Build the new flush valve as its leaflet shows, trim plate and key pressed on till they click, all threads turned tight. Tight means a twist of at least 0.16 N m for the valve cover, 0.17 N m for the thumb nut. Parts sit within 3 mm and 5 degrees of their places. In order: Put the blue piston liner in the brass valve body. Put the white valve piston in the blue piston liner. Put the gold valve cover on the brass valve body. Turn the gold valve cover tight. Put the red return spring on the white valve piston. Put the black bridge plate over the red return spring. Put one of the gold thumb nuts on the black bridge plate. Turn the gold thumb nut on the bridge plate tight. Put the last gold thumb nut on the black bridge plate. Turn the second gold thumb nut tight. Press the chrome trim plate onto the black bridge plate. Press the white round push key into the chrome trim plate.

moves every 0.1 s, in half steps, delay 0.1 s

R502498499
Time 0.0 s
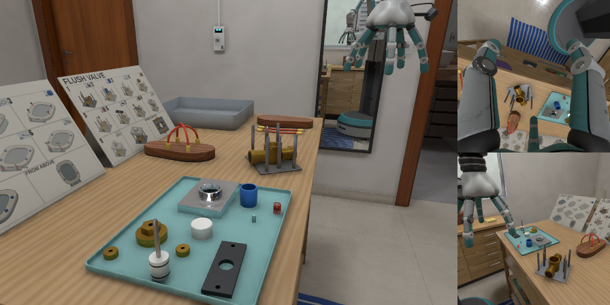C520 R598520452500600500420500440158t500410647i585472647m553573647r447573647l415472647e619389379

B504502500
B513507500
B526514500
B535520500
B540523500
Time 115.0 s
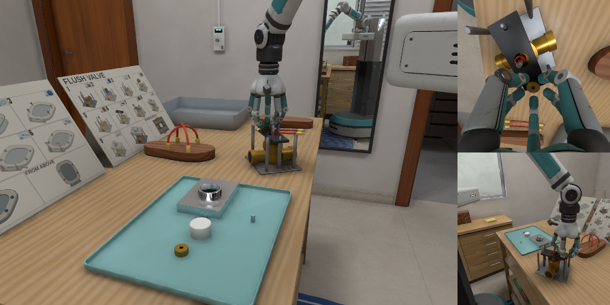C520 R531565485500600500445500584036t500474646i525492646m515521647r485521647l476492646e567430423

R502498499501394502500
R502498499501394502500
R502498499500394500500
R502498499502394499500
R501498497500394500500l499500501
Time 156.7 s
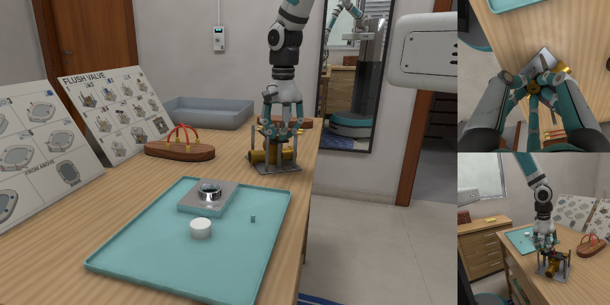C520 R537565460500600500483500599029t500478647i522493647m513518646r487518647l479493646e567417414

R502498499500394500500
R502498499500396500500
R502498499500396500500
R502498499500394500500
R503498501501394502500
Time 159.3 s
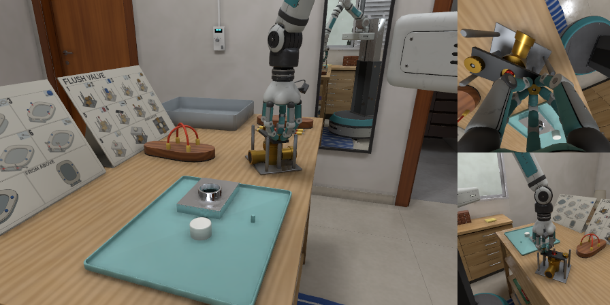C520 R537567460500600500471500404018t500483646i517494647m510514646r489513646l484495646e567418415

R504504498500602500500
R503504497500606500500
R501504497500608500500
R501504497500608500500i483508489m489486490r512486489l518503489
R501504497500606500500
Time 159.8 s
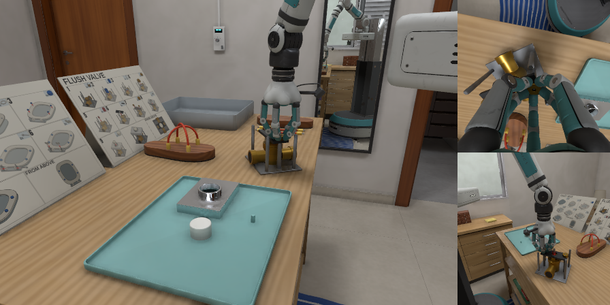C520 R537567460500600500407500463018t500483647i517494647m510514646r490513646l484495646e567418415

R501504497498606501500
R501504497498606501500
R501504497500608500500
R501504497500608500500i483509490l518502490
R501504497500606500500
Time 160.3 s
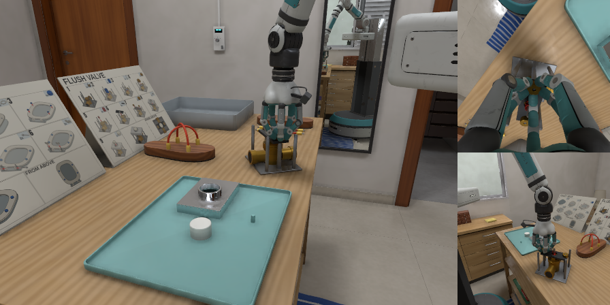C520 R537567460500600500417500555018t500483646i517494646m510514646r489513646l485495646e567418415

R501504497500606500500
R501504497500608500500
R499504498501608502500
R500504500501606502500
R500504500500606500500
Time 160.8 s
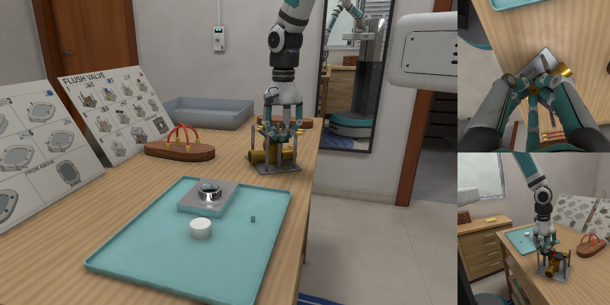C520 R537567460500600500498500600018t500483646i517494646m510514646r489513646l484495646e567418415

R500504500500608500500
R500504500500608500500i484508490r514487489l518503489
R500504500500606500500
R500504500500606500500
R502504499500608500500
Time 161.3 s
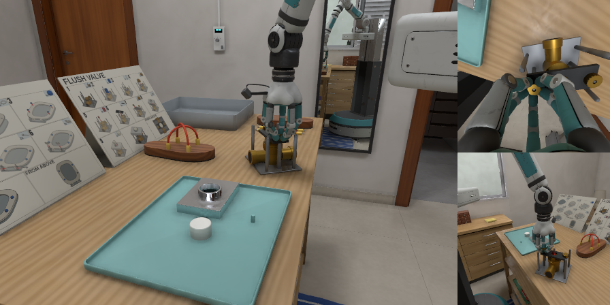C520 R537567460500600500581500558018t500483646i517495646m510514646r489513646l485495646e567418415

R502504499501608502500
R502504499500606500500
R502504499500606500500
R502504499500598500500
R502504499500582500500
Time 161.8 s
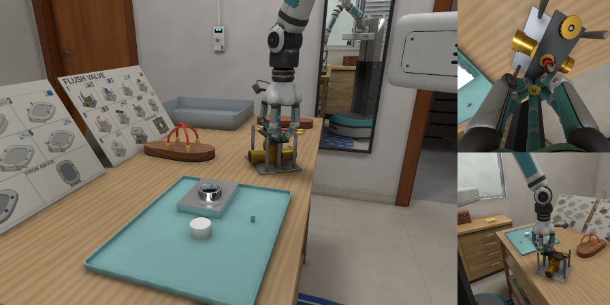C520 R537567460500600500594500466018t500483646i517495646m510514646r489513646l485495646e567418415

R503502501500558500500t500507496i491505495m494492495r508492495l510501495
R503500501500528500500t500501500i499501500m499499500r501499500l501500500
R503498501500498500500t500499500i501500500m500501500r500501500l499500500
R502494499500466500500
R502494499500438500500t500499499i501500499m500500499r500500499l500499499
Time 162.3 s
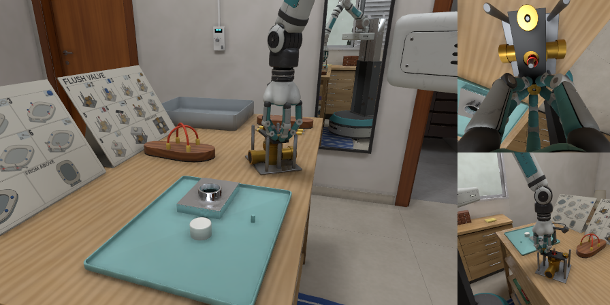C520 R537567460500600500573500432021t500482647i518494647m511516647r488515647l483495647e567418415

R502494499501414502500m501500499r500500499l500499499
R504494500501400502500t500497499i503499499m503501499r499502499l497499499
R503496501500396500500t500497500i502499500m503501499
R502498499500394500500m502501500l497500500
R502498499500394500500m500501500
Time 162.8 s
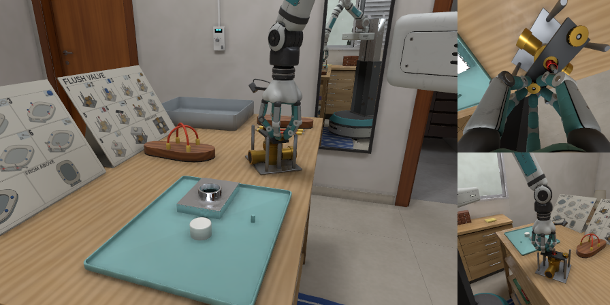C520 R537566460500600500600500501026t500479646i520494646m513517646r487516646l481494646e567417414

R504498498500394500500m500500501
R502498499500394500500r500501501
R502498499500396500500
R502500499500396500500
R504500498500394500500
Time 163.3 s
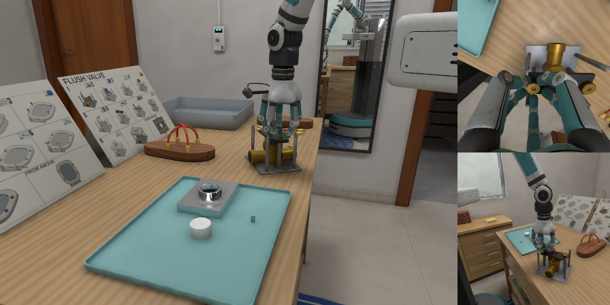C520 R537566460500600500555500583028t500478646i521493646m513518647r487518647l479494646e567417414

R502498499500394500500
R503498501500394500500
R503498501500394500500
R502498499500394500500
R502498499500394500500
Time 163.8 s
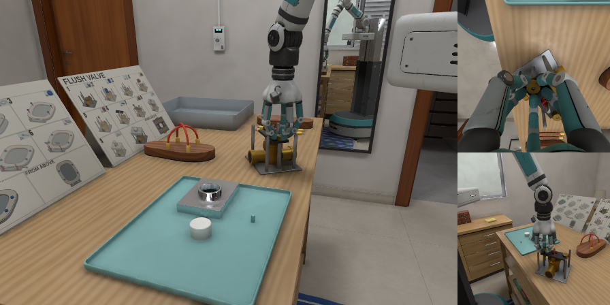C520 R537566460500600500463500593028t500478646i521493646m513518647r487518647l479494646e567417414

R502498499500396500500
R504498498500396500500
R502498499500394500500
R502500499500394500500
R502500499500394500500
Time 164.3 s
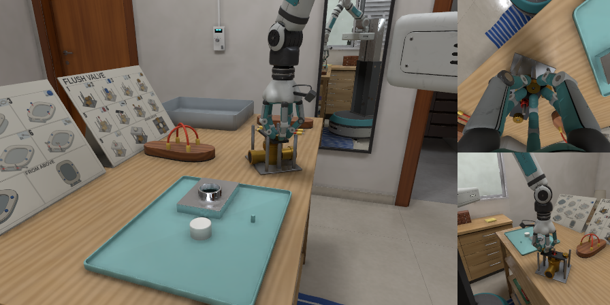C520 R537566460500600500401500512028t500478646i521493646m513518647r487518647l479494646e567417414

R504498498500394500500
R504498498500394500500
R502498499500394500500
R502500499500394500500
R502502499500400500500t500502500i498500500m499498500r502498500l501500501
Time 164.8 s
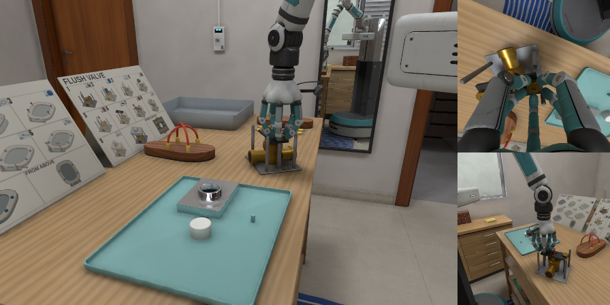C520 R537566460500600500427500432028t500478646i521493646m513518647r487518647l479494646e567417414

R502504499501416502500t500504501i496501501m497496500r503495500l503501501
R502502499501440502500i496501500l504501500
R504500498500468500500t500505500i495502500m497496500r504495499l505501500
R503500501t500500499i500500499m500500499r504495500l505502500
Rt500504498i494501497m497495497r504496497l504502498
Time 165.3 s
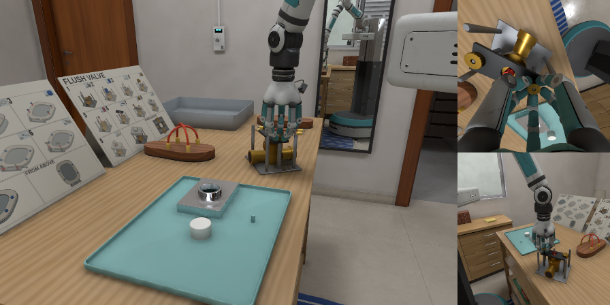C520 R537567460500600500484500401021t500481647i519494647m511515647r489514647l482494647e567417415

R502500499t500509495i487503493m493489493r508490492l511504493
Rt500513494i482505490m489485490r510486489l515505490
Rt500510495i485503492m491489493r508489492l511503493
Ri486503493
Rr509490493
R502500499500508500500t500511494i484503491m491487491r511488491l514503492
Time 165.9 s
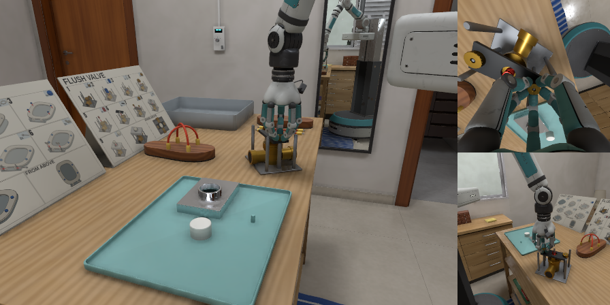C520 R537567460500600500484500401018t500483646i518495646m510514646r490513647l484495646e567418415

R502502499500530500500t500512494i483504491m490486491r511487490l515504492
R504504498500556500500i482504490m489486490r511486489l516504491
R504504498500580500500t500514492i480505488m487484488r513484488l518504489
R504504498500598500500t500516491i477506486m486482486r514482486l521505487
R504504498500606500500t500517490i476506485m485481485r515481485l522505486
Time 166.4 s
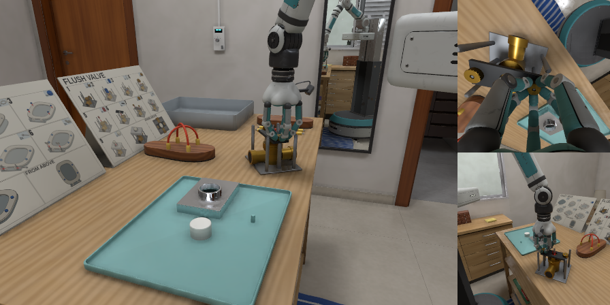C520 R537567460500600500450500414017t500483646i517495646m511514646r490513646l484496646e567418415

R504504498498606501500
R504504498498606501500m485482486
R504504498500608500500
R503504497500608500500
R503504497500606500500
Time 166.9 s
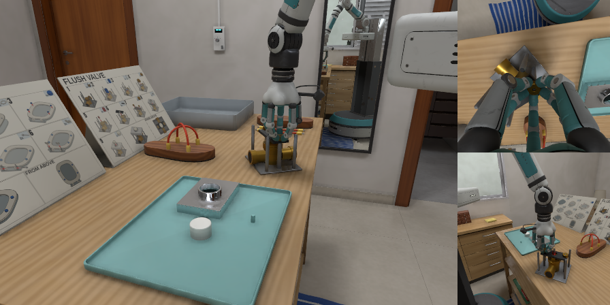C520 R537567460500600500400500492017t500483646i517495646m510513646r490512646l484496646e567418415

R503504497500606500500
R501504497498606501500
R501504497499606503500
R501504497500608500500
R501504497500608500500
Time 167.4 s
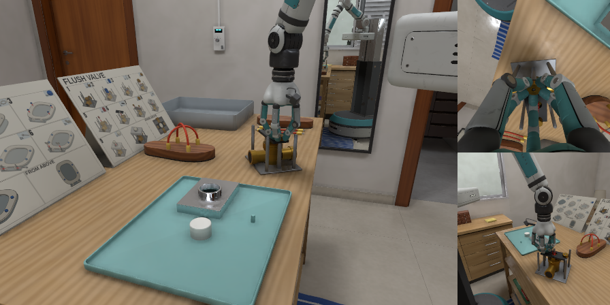C520 R537567460500600500436500577017t500483646i517495646m510513646r490512646l484496646e567418415

R501506497500606500500
R501506497500606500500i477505485r515482485l522503486
R501506497500608500500
R499506498500608500500
R499506498500608500500i478509486m481485486r511480486l523500487
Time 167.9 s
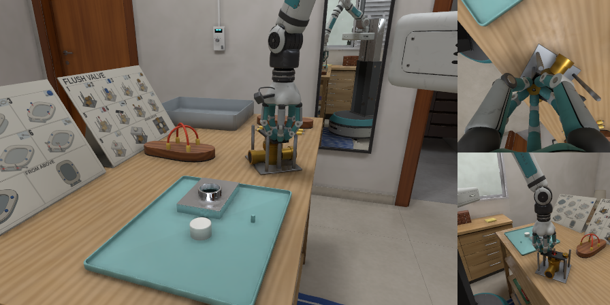C520 R537567460500600500527500596017t500483646i516493646m512512646r493514646l484497646e567418415

R500504500500602500500
R498506501501594502500i479513486m475489486r505476486l520497489
R494506507501584502500i477513485m476486485r505477486l517504488
R494506511501570502500
R496506515503558501500m472486485r507482488l511503492
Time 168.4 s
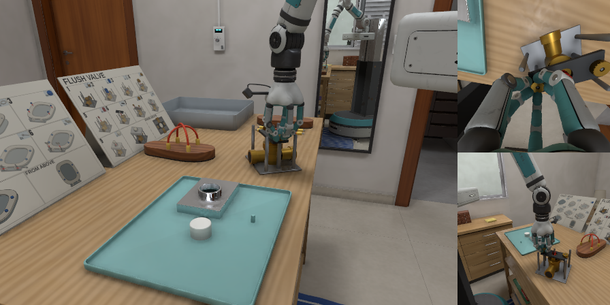C520 R538567458500600499590500544021t500482647i519486646m524508646r498512644l493498641e567418415

R497506517503548501500
R499506518503536501500
R499506518503522501500
R501506517
Rl505502497
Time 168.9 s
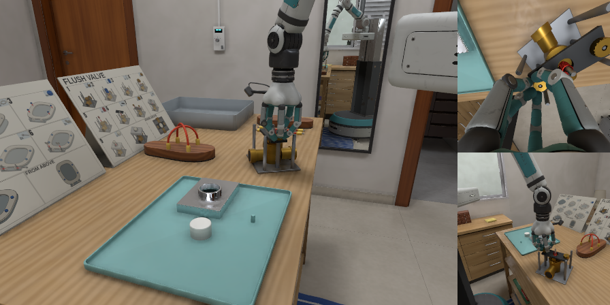C520 R537567458501600499599500514021t500484646i517483646m530505645r500510642l498499638e566418415

hold
hold
R504504509
R504500509i475515485m470486485r506486490
Rt500510494i480513488m474488487r505488492l504501498
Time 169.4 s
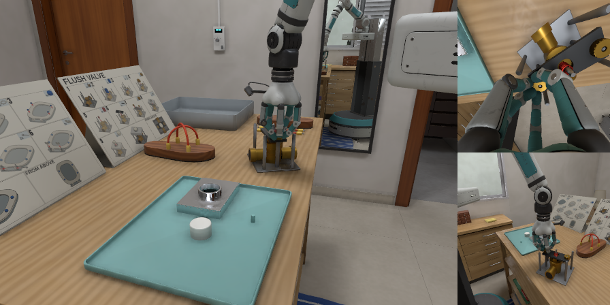C520 R537567459500600500599500513018t500487645i515484646m527506646r498510643l496499638e567418415

Rt500501498i491509494m480496493r498497498l495498503
Rt500492501i503506499m488506499r492506502l486494507
Rt500490502i506504501m491509501r491508503l484493508
Rt500490502i508505501m491510500r491507503l483493508
Rt500495502i507505502m492508501l492497504
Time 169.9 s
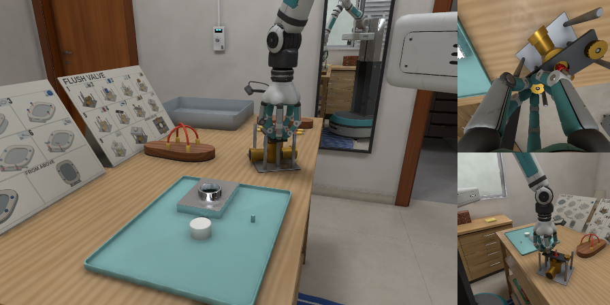C520 R537567461500600500599500511027t500480646i517486645m522510646r490516646l483494645e567418415

Rt500499500i506506501m492507500r498501500l498499501
R505500496t500501500i504508501m492505500
Ri503509500m491505499r501500500
Ri502510500m492504499
Ri501508499m494502499
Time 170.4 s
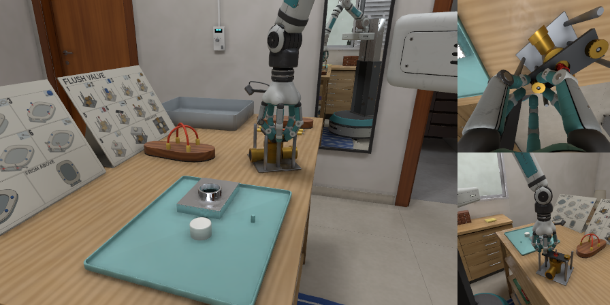C520 R537567460500600500599500511031t500477646i524491647m513521647r486518646l478493647e567418415

R504492498i500507499m500498500
R503480497i499505499m504496500
R491468484i497504499m505496501
R473464469t500499500i497503499m504498500r499501500l499500500
R448480449t500495500i501495500m504502500r497503500l496499500
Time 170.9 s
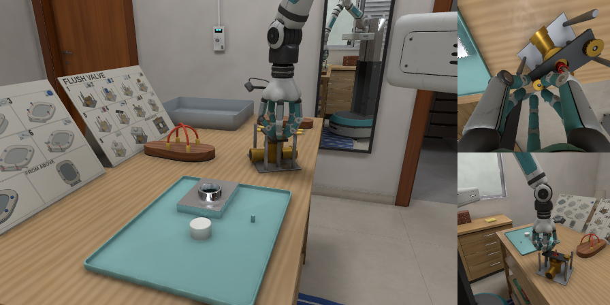C520 R535562458500600500599500511030t500477646i524499646m512520647r487519647l478493647e567414411

R429502431t500492500i505491500m505506500r495506500l493498500
R420520420t500489500i509490500m507508500r494508500l490497500
R417526419t500489500i511493500m507509500r493510500l489496500
R419530418t500489500i512495500m507510500r493510500l488496500
R420530420t500490500i511496500m507509500r493509500l489496500
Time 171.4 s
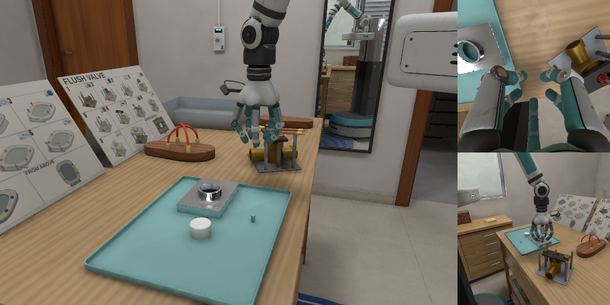C520 R517564441501600500599499511050t500466646i531490646m519526646r481526647l469490647e556415403

R420530420l492498500
R420530420
R428530429499500503500r499502500
R441530439
R461528458
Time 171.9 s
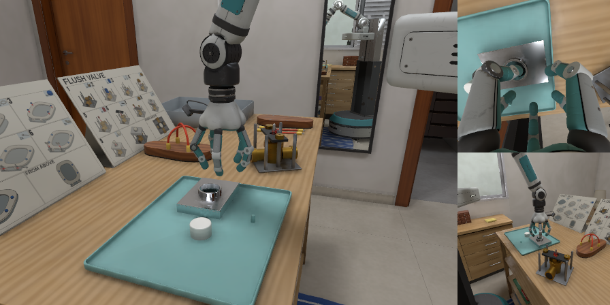C520 R496573420501600500599499511071t500456646i542486646m526535646r474535647l458487647e542423393

R479524479
R492514493
hold
hold
hold
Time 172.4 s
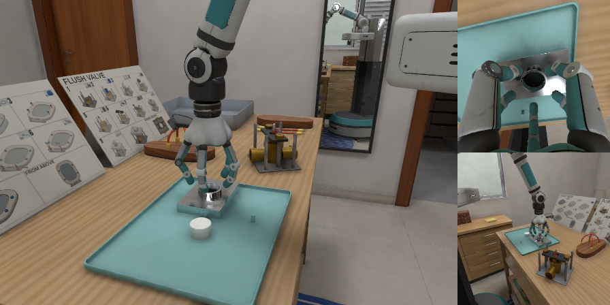C520 R490579414500600500599500511071t500456646i542486646m526535646r474536647l458487647e537428391

hold
R503510501t500502500i498501500m499498500r502498500l503501500
R503520501i497501499m498497499r502497499l504501499
R503524501t500510497i487504496m492489496r508489496l514504496
R502522499t500502500i498500500m499499500r501498500l502500500
R502514499t500504501i498501501m498498501r502498501l503501501
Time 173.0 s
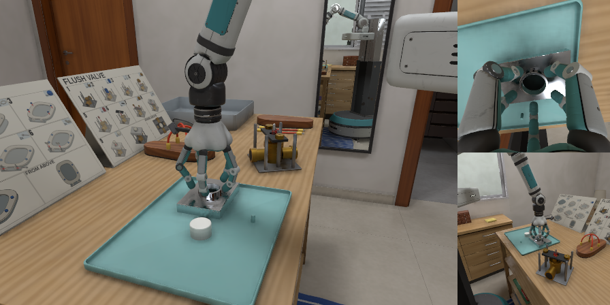C520 R490582415500600500599500511064t500460646i538488645m524532645r477532646l463488646e535431391

R502506499t500501502i500500502m499500502r500499502l501500502
Rt500504501i498501501r502498501l503501501
Rt500505500i497501500m498497500r503496500l505502500
Rt500506500i496501500m498496500r503496500l505502500
Rt500501500i496501500m498496500r503496500l505502500
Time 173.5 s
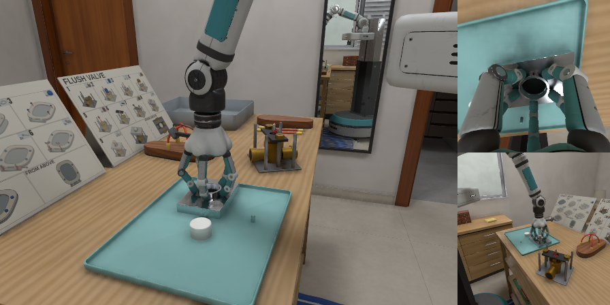C520 R489585414500600500599500511054t500465647i534489646m521529646r479528647l467489647e535433392

Rt500505498i495502498m497495498r504495498l506502497
Rt500513494i484505493m489486493r510485492l517505492
Rt500522490i474509487m483478486r516477486l527509485
Rt500523489i472509485m482476484r517476484l529509484
R503494501t500522490m483476485
R504482500i472508486r517477485
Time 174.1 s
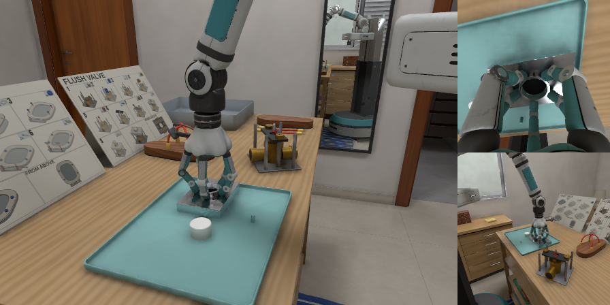C520 R489584415500600500599500511049t500468646i532490646m519527646r481526646l470490646e535433392

R504466500
R510440508500498500500
R518418520500496500500
R533412538500492500500
R545420556500486500500
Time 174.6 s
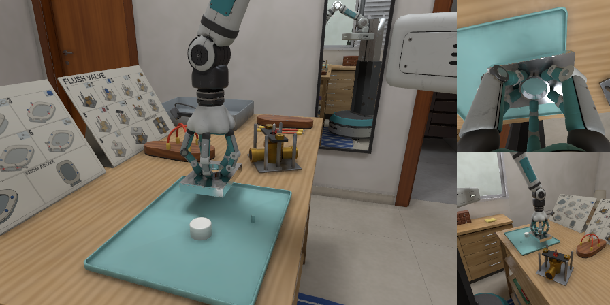C520 R492571418500600500599500513049t500468646i532490646m519527646r482526646l470490646e540424391

R559434576500482500500
R570446591500478500500
R578456599499476498500
R581464600501476497500
R580468602502476499500
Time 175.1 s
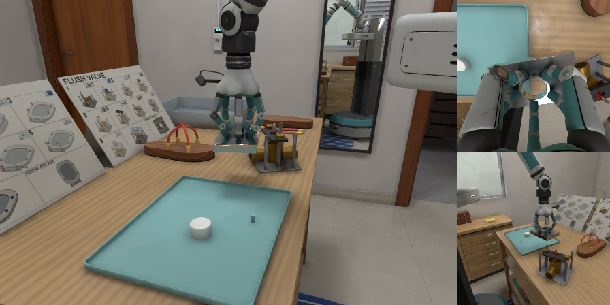C520 R509556440500600499595500531049t500468646i532490646m519527646r482526646l470490646e555412398

R580468602500476500500
R580468602500474500500
R578472599502476499500i472507486
R570486587502478499500
R558502570502482499500
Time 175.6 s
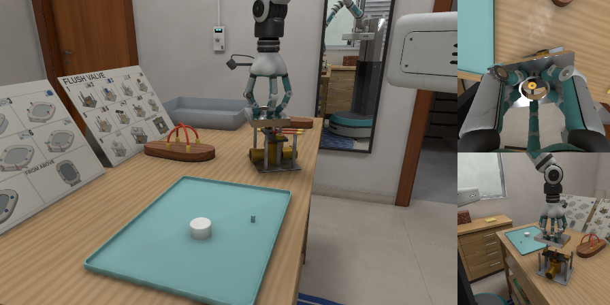C520 R529548467500600500586500552049t500468646i532490646m519527646r482526646l470490646e568411409

R535516543500490500500
R515522519500496500500
R506516504
hold
R502498499502500499500
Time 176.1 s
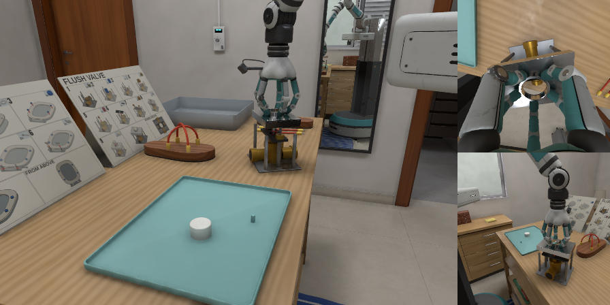C520 R535552475500600499582501558049t500468646i532490646m520527646r482526646l470490646e571415415

hold
hold
hold
hold
R501502497
R500506496500502500500
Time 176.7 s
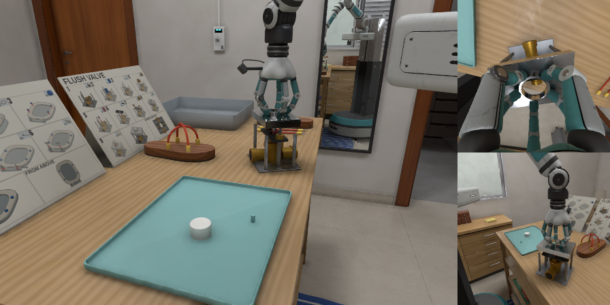C520 R535553475500600500582500558049t500468646i532490646m520527646r482526646l470490646e571415415

R501512497
R502518499
R502528499
R502534499
R502530499
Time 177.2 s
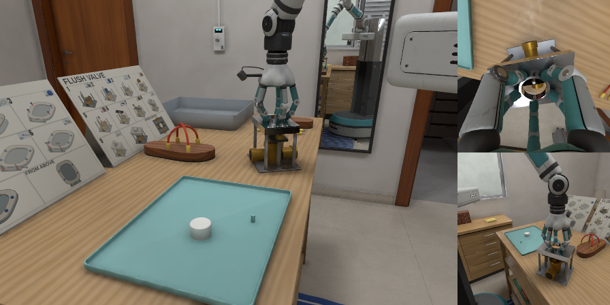C520 R535558475500600500582500557049t500468646i532490646m520527646r482526646l470490646e570418417

R502522499501500502500
hold
R502502499
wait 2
R504508498t500523488i470507484m482475484r518475484l529509484
R503518497
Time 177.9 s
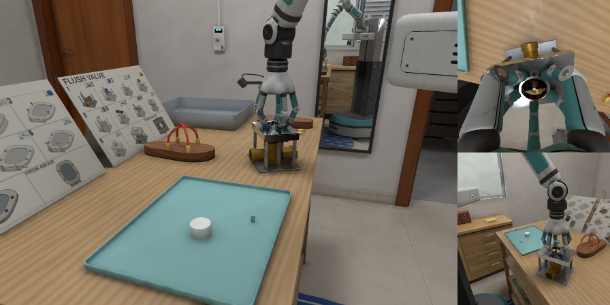C520 R535562475500600500582500557049t500468646i532490646m519527646r482526646l470490646e569421419

R505526496
R505532496t500523489i470510484r518474483l530510483
R505532496
R505530496
R503522497
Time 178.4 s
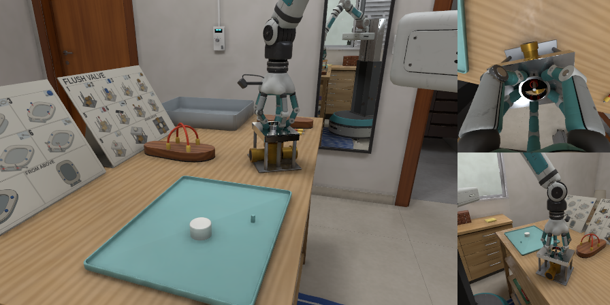C520 R535563475499600500582500557049t500468646i532490645m519527645r482526645l471491645e568422419

R504512498
R502502499
R502492499
R502490499
hold
